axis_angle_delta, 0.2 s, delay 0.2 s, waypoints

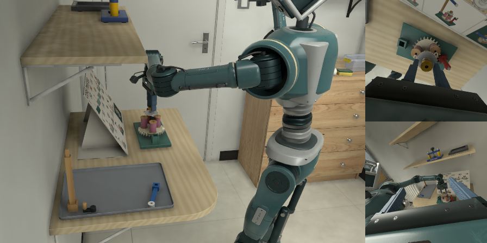R 354 -270 572, 27 96 -7, 95 -28 -12, 110. L 550 139 144, 0 -1 -100, 85 -53 0, 38. Base. Camera -305 1224 729, 49 -76 -43, -83 -56 4

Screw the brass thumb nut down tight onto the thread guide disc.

right position: 0.0 0.0 0.0
left position: 0.1 0.0 0.0; rotation: 0.00 0.00 1.00 28.5
base: -0.1 0.0 0.0
